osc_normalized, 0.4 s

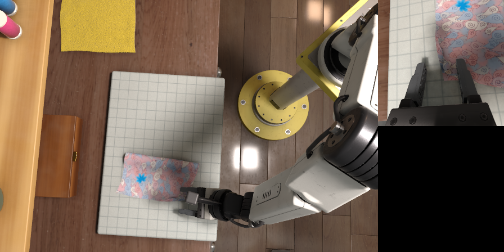R 592 -7 49, 56 -54 -63, -72 -69 -5, 40. Camera 533 -66 896, -8 -8 -99, -74 67 1

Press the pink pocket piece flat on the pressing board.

[0.041, 0.040, -0.067, 0.000, 0.000, 0.000, -0.18]
